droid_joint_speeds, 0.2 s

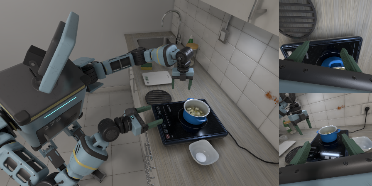R joints 89 0 -54 95 -140 41 15, 543 209 220, 44 89 -10, 90 -44 2, 83. L joints 130 65 -84 73 -94 106 124, 531 540 159, 6 5 -100, 89 45 8, 83. Torso joints 402. Camera 778 -220 753, -45 62 -64, 81 59 0

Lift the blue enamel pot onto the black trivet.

[-0.13, -0.23, -0.16, -0.51, -0.07, -0.40, -0.22, 0.25, 0.10, -0.69, 0.00, -0.71, -0.25, 0.06, 0.50, 0.25, 0.000]
